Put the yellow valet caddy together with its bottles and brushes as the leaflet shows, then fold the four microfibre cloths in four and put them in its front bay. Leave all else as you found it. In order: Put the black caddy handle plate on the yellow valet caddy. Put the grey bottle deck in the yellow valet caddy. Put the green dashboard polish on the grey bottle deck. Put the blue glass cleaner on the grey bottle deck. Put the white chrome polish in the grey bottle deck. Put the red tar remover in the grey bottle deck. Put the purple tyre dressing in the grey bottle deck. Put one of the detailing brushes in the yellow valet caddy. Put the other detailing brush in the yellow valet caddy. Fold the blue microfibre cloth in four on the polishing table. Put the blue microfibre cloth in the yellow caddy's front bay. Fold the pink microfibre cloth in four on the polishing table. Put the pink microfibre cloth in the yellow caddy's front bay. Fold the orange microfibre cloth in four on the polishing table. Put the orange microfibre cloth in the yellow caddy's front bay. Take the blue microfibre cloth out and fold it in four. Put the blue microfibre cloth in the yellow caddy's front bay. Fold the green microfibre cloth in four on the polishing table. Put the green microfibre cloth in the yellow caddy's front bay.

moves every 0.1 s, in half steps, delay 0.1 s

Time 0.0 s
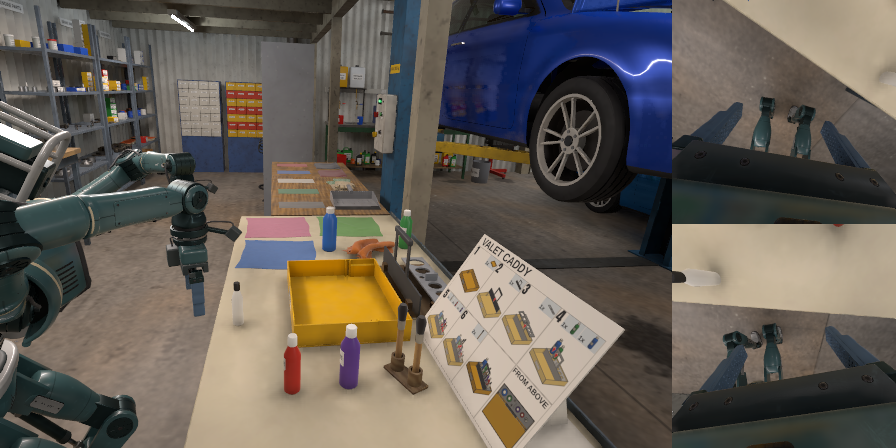C519 R427608438500600500544500410110e387551374 L393608526501600501543500410110e338565575

hold
R500496500 L500496500
R500486500e500486500 L500486500e500486500
R500474500e500472500 L500474500e500472500
R500460500e500460500 L500460500e500460500
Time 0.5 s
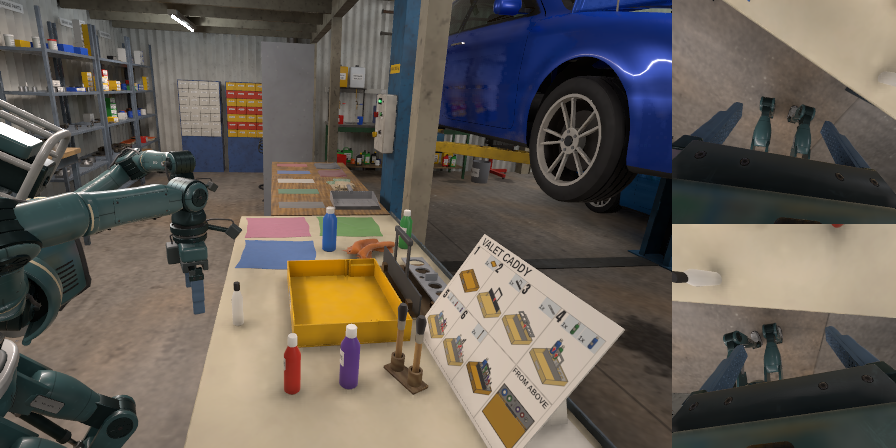C519 R427606438500600500544500410110e387551374 L393606526501600500543500410110e338564575

R500452500e498456500 L500452500e500456500
R500446500e498454500 L500446500e500452498
R500450500e498454500 L500450500e500454498
R500454500e500456500 L500454500e500456500
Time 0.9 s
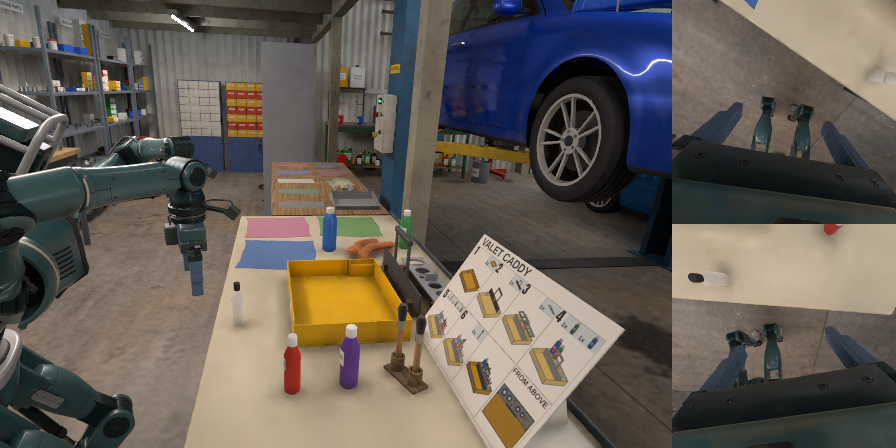C519 R427596438500600500544500410110e387542374 L393596526501600501543500410110e338555575

R500456500e500456500 L500456500e500456500
R500458500e500458500 L500458500e500456500
R500462500e500460500 L500462500e500460500
R500462500e500460500 L500462500e500460500
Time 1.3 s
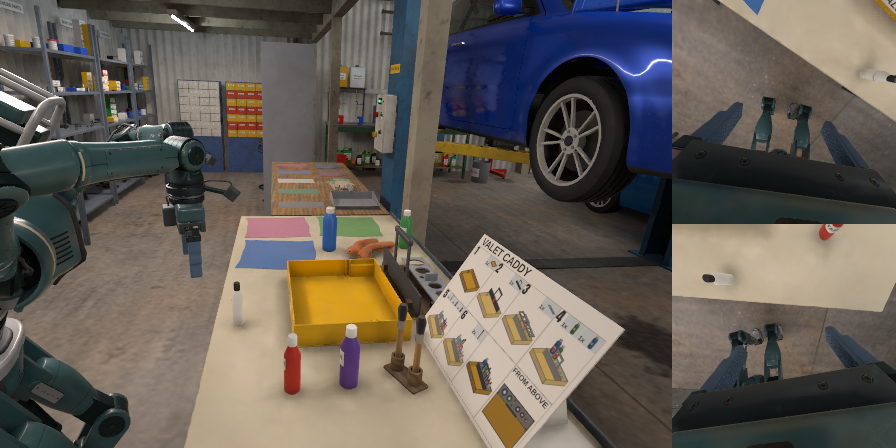C519 R427587438500600500544500410110e387532374 L393587526501600501543500410110e338546575

R500462500e500460500 L500460500e500460500
R500462500e500460500 L500460500e500460500
R500458500e500460500 L500458500e500460500
R500458500e500460500 L500460500e500460500
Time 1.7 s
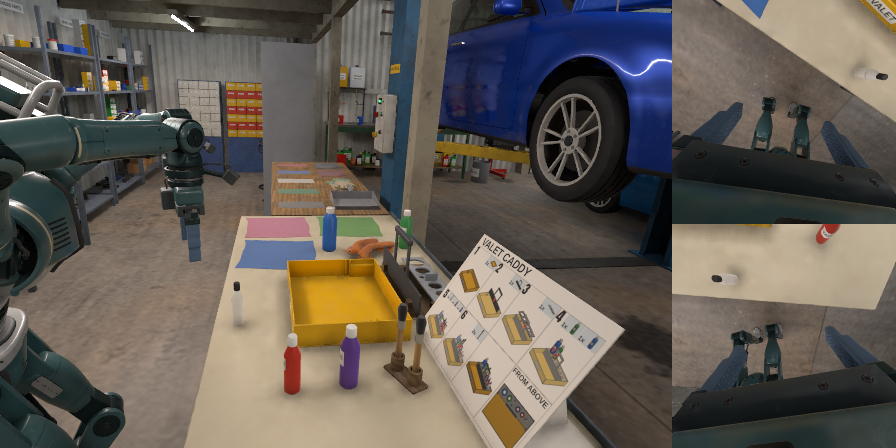C519 R427578438500600500544500410110e387524374 L393578526501600501543500410110e337537575

R500460500e500460500 L500462500e500460500
R500468500e502462498 L500468500e500462502
R500480500e504470498 L500480500e500472504
hold
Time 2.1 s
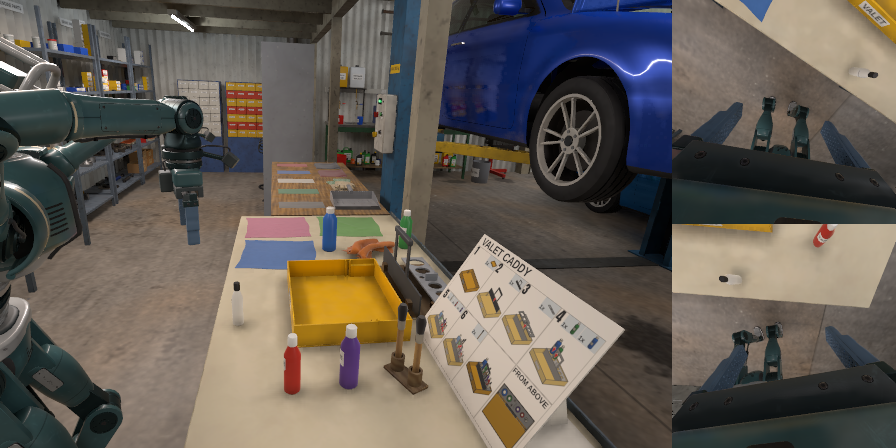C519 R427571438500600500544500410110e387516374 L393571526501600501543500410110e338529575

hold
hold
hold
hold
B502500498
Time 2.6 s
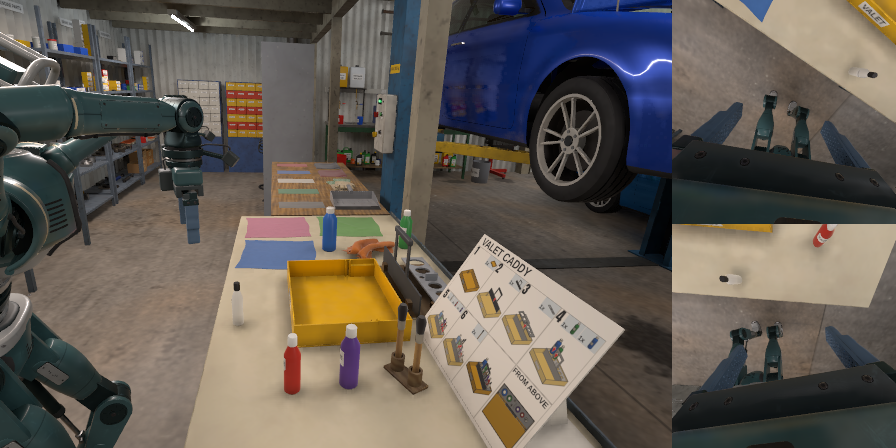C519 R427571438500600500544500410110e387514374 L393571526501600501544500410110e338528575

B510500492
B523500483
B538500472
B550500463
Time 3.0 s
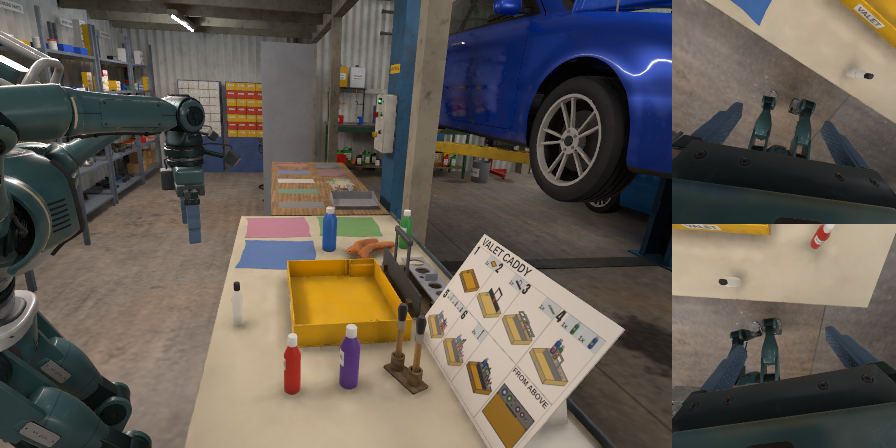C519 R429570437500600500542500409110e389514374 L398570526501600501541500409110e344527576

B558499456
B563498452
B564498450
B563499451
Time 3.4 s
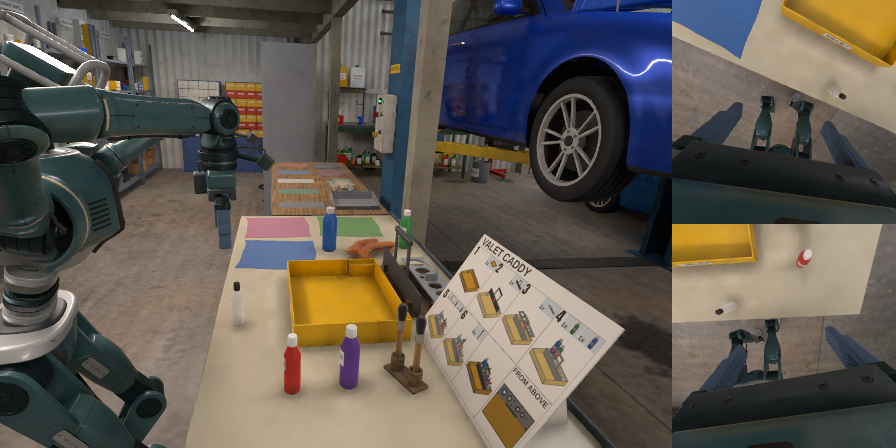C519 R447570432500600500531500405110e399514374 L426571524501600500530500405110e378527580

B558499456
B549499462
B537499471
B525500480
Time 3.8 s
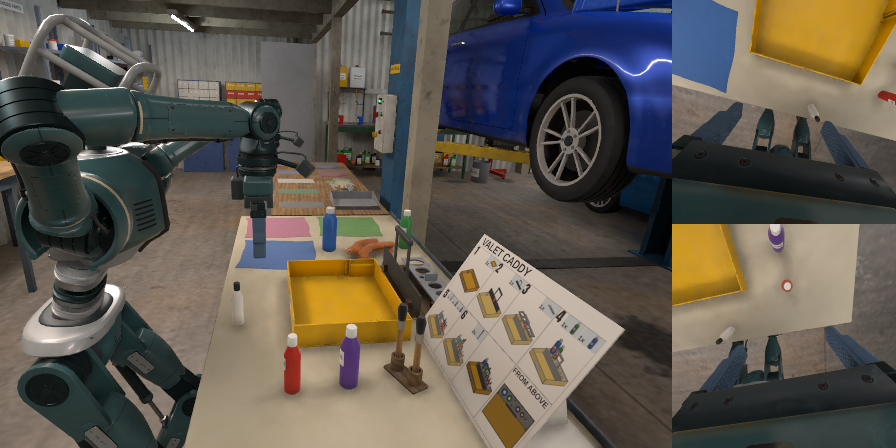C519 R465571424500600500518500402110e409514373 L456571518501600500518500402110e415527580

B511500491
hold
hold
hold
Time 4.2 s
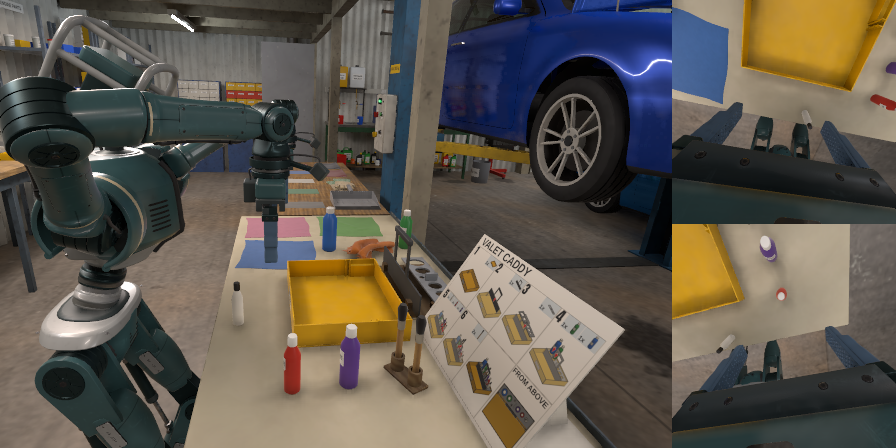C519 R469571421500600500514500401110e411514372 L464571515501600500514500401110e425528579

hold
hold
hold
hold
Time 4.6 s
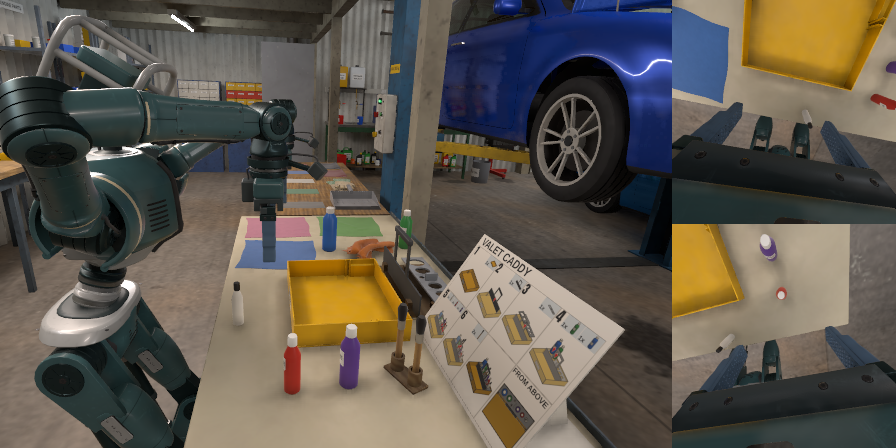C519 R469570421500600500514500401110e411514372 L463571515501600500514500401110e425527579

R537504511501500488500 L522494520501500494500
R576510521504502476500 L542486540501500488500
R595512527503502472500 L553482553503500486500
R595510525503502472500e538506519 L551482551503500486500
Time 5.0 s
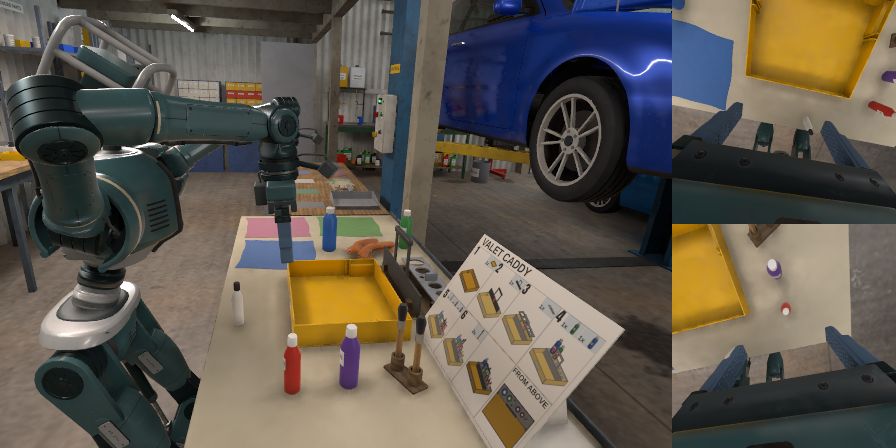C519 R478572424511599501514500401110e414513374 L469569521506600501514500401110e424528581

R595510525503500470500e542514514 L551482549502500484500
R593510525505500469500e540514514 L551482549502500484500
R593510525505502469500e542518514 L553482551502500484500
R595508525505502469500e542520516 L553482551502500484500
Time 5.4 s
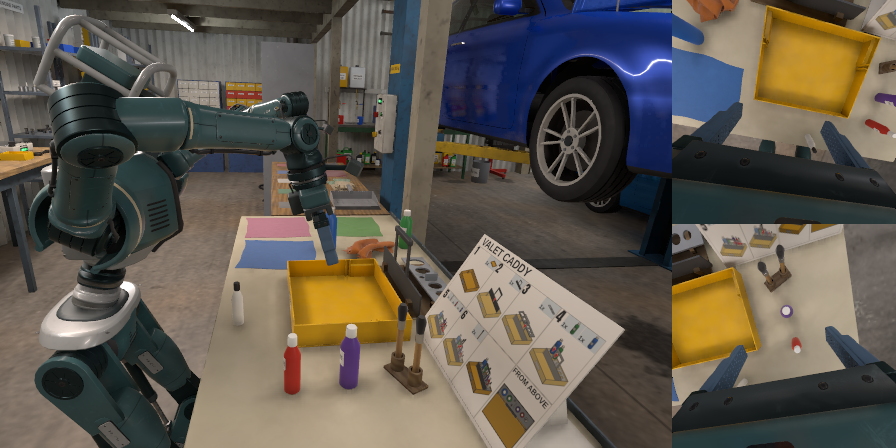C519 R498574429530595504513499401110e422515378 L479565531517599503514500401110e422529584

R597508525503502470500e540518522 L551482549502500484500
R595508525503502470500e542524520 L551482549503500486500
R593508527503502468500e542524522 L551480551503500486500
R593508525505500467500 L553482551502500484500
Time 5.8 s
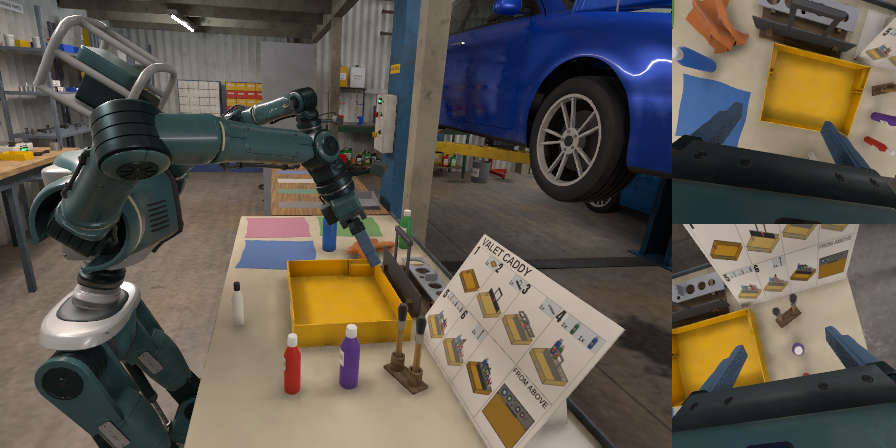C519 R517576434550587505512499401110e431519382 L490561542528596504514500401110e421530586

R593506525505500469500 L551482549502500484500
R593506525503502470500 L551482551502498484500
R593506525503502470500e543530534 L551480549502498484500
R587506524503500472500e543538526 L547482548503500486500
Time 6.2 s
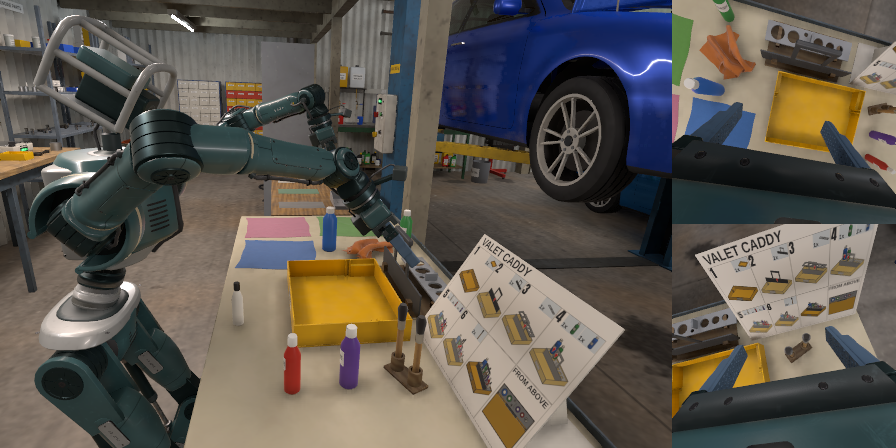C519 R536578439567574507511499401110e440522389 L501557552538592506514500401110e420530587

R556504515502500480500 L531488529
R523498506 L513496511500500496500
hold
hold
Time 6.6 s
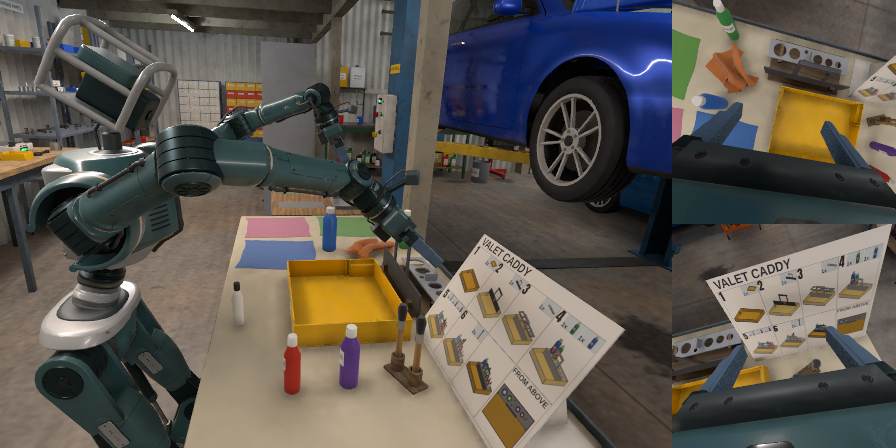C519 R546578442575566508511499401110e445527393 L507555557543590506514500401110e421531587

hold
R500502500
L498500500
L496500502 B500500499
L497500506500498500500 B499501497
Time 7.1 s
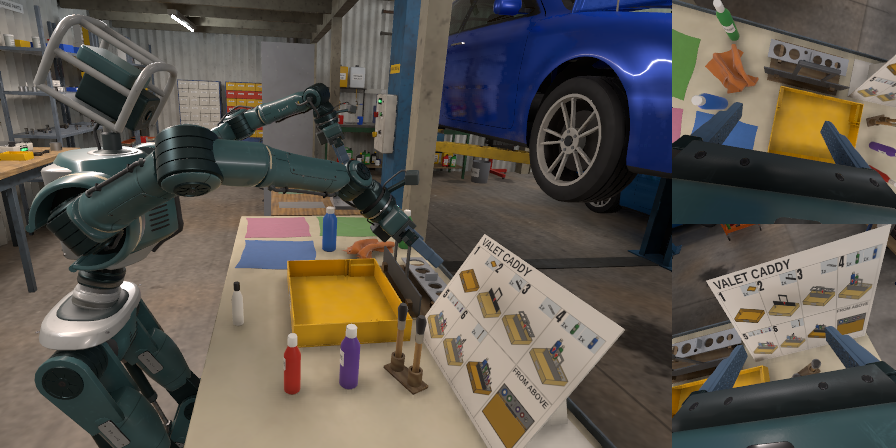C519 R546578442575566508511499401110e445527393 L506555557543590506514500401110e421531587

L495500509 B499501495
L493498511500498500500 B500501493
L491498513500496500500 B500501492
L491500515 B500502490
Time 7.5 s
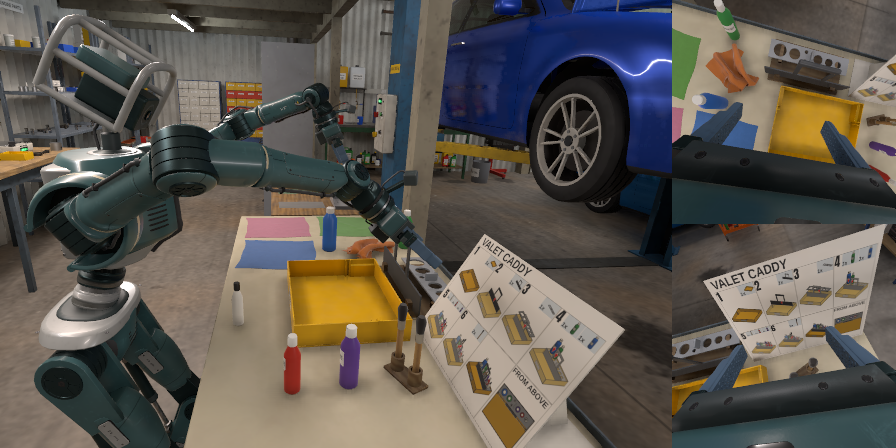C519 R545578440575566507510499400110e444527393 L506555558543590506514500401110e421531588

L488502519500496500500 B500502489
L486500523500494500500 B500502487
L486500523500494500500 B500503486
L484500524500494500500 B500503484
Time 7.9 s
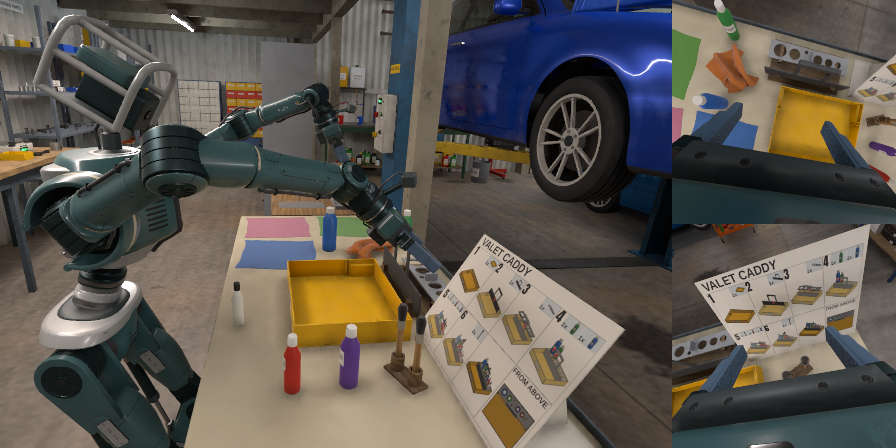C519 R543578435575566504506499400110e441527391 L506555558543590506514500401110e422532590

L481500528500492500500 B500503483
L479500530500492500500 B500503482
L479500530500492500500 B500504480
L479500534500492500500e476496518 B500504479
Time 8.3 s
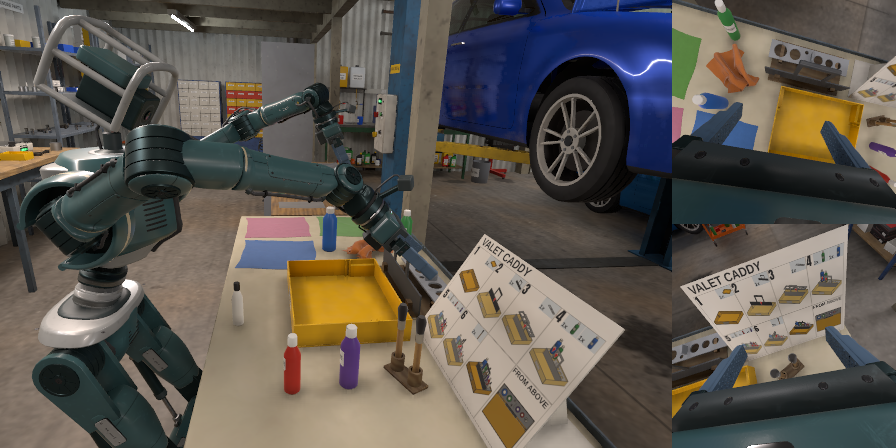C519 R541578428575566501502500400110e436527388 L506555558543590506515500401110e423532592

L479500536500492502500e476498518 B499504479
L475498536500490502500 B499504478
L473500537500490500500 B500504477
L474500539500490500500 B500504476
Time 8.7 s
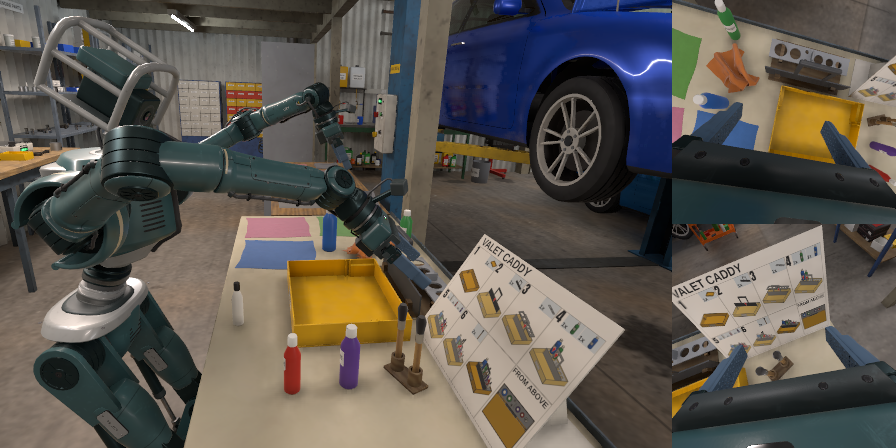C519 R537578419575566496495500400110e430527386 L506555558543590506515500401110e425533595

L476502540500490500500 B500504476
L476500540502490500500 B500504475
L474500541502490500500 B500505474
L474500541500490500500 B499505474
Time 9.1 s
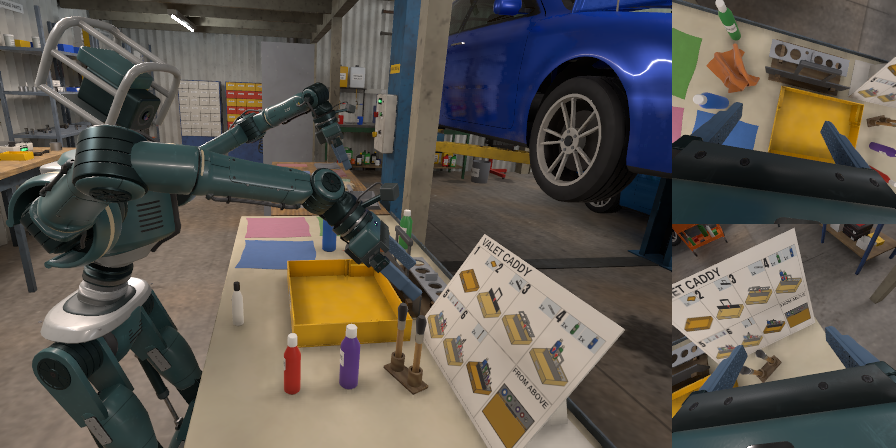C519 R532578408575566491488500401110e423527383 L506555558543590506515500401110e428535597

L472500543500490500500 B499505474
L472498543500490500500 B500504475
L472500541500490502500 B500504475
L474500541500488502500 B500505475
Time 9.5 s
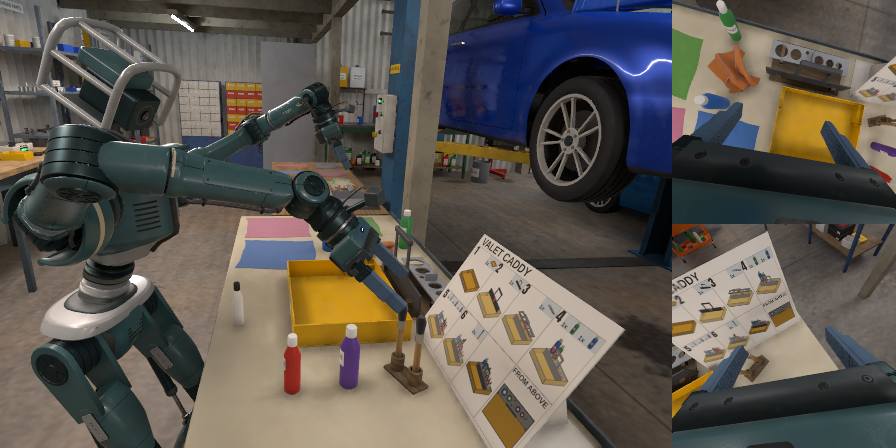C519 R525578398574566485481500402110e415527381 L506555558544590506514500401110e431537600

L474500539500490500500 B500505475
L474498541500490500500 B500505475
L476500538500490500500 B500504475
L475500536500490500500 B499504476
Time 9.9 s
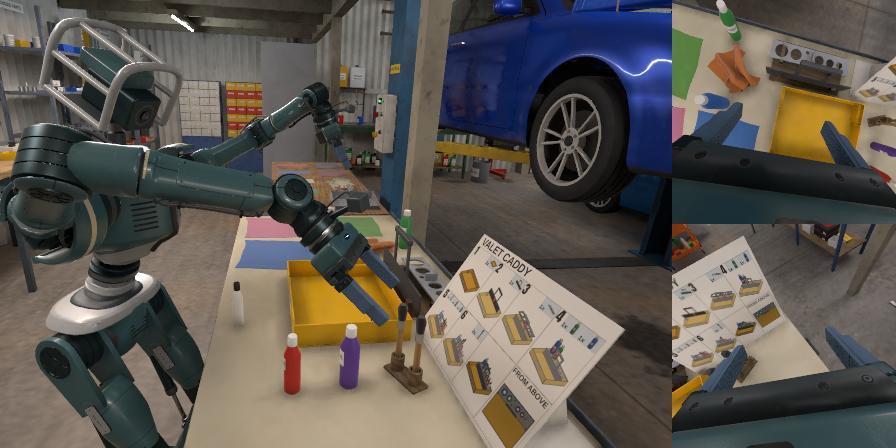C519 R519578388573566480474500403110e408527379 L506555558543590506515500401110e435540602

L475500536500490500500 B499504478
L477500536500492500500 B500504479
L479500534500492500500 B500504479
L481500530500492502500 B500503480
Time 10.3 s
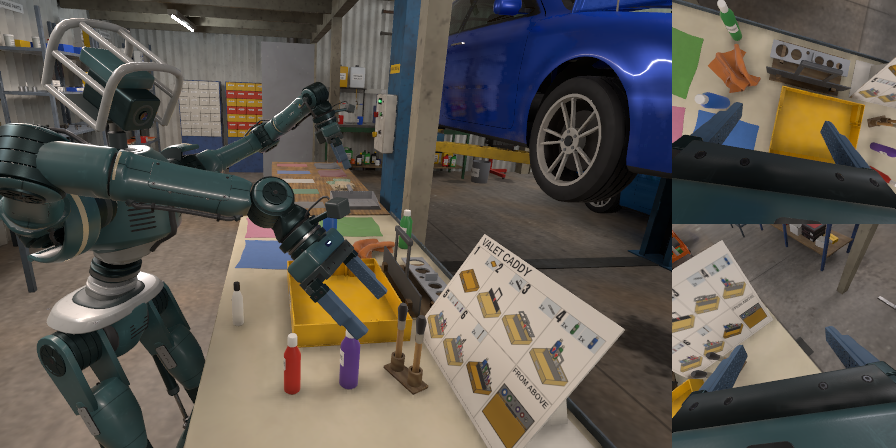C519 R512578380571566475467500405110e400527379 L505555559543590506515500401110e438543603

L481500528500492502500 B500503481
L481500528500494500500 B500503483
L484500526502494500500 B500503484
L484500526500494500500 B500503485
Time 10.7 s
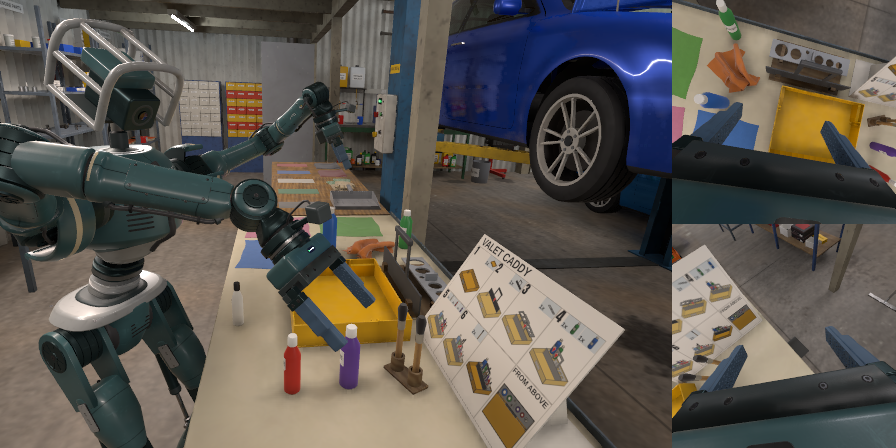C519 R506578373570566471462500407110e394527378 L506555558543590506515500401110e441546603

L486500521500494500500 B500503486
L488500519500494500500 B499502488
L490500517 B499501490
L491498513500496500500 B500501492
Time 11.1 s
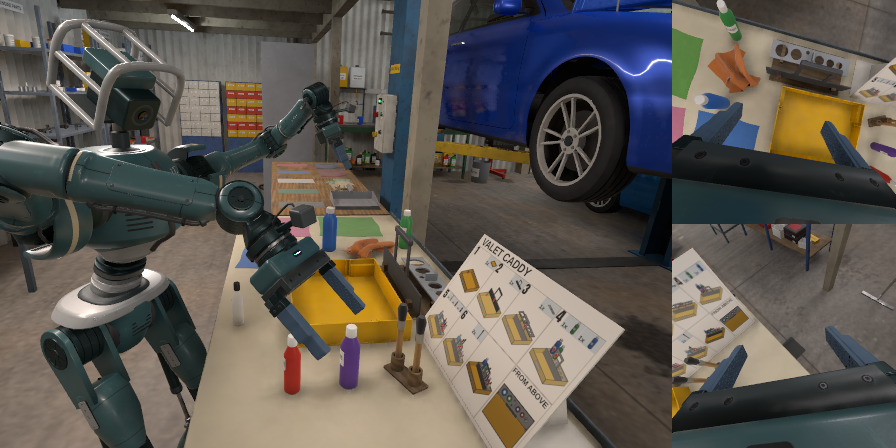C519 R501578369568566468459500409110e390527378 L506555558543590506515500401110e444548604

L493500511 B500502493
L497502508 B500501495
L497500506 B500501496
L496498502500498500500
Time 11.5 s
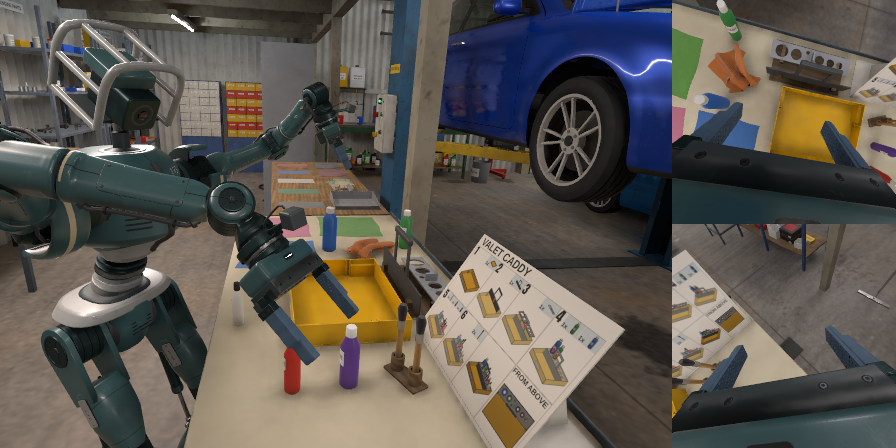C519 R499578366568566467457499410110e388527378 L506555558543590506515500401110e445549604

hold
hold
hold
hold
